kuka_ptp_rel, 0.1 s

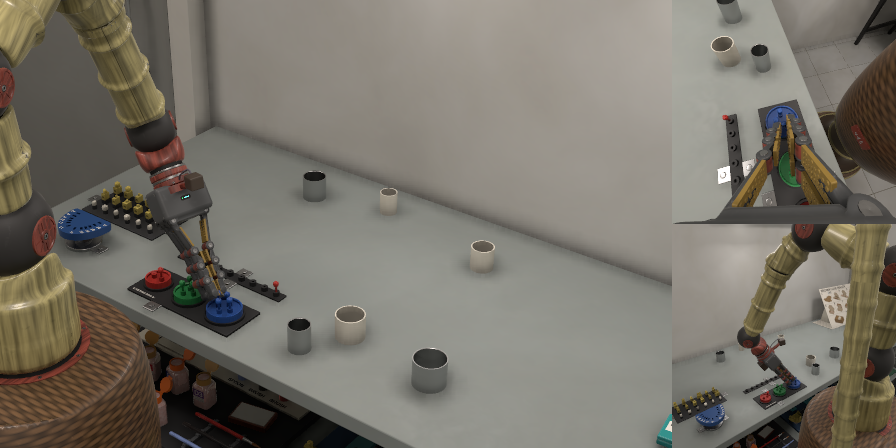R joints -16 -8 64 96 -37 55 -30, 380 -44 50, -16 -57 -81, -97 26 1, 8. Torso joints 228. Base. Camera -763 -1096 1063, 71 50 -50, 58 -82 0

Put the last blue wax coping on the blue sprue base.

GRIP(12.6)
